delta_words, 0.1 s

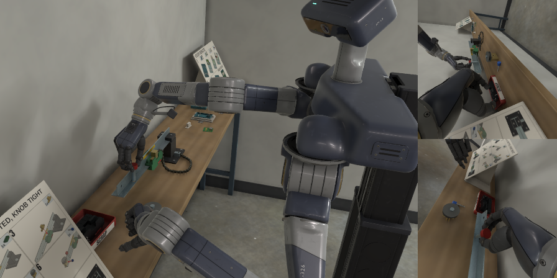R -207 585 989, 0 100 0, -54 0 -84, 19, tips 16 29 124, 24 62 125, 7 64 125, -10 43 56, -22 41 51. L -162 608 679, -69 71 18, -23 2 -97, 20, tips 15 -22 124, 15 -71 125, 7 -44 74, -10 -40 66, -21 -39 59. Base. Camera 721, 2 44 90, 100 -5 0

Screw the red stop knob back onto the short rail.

R left 1 down 1 near 2 cw 27 close 15t502521493i498490497m499490496r500500500l501499501 L right 0t500499500i500500500m500500500r500500500l500500500 B500500500
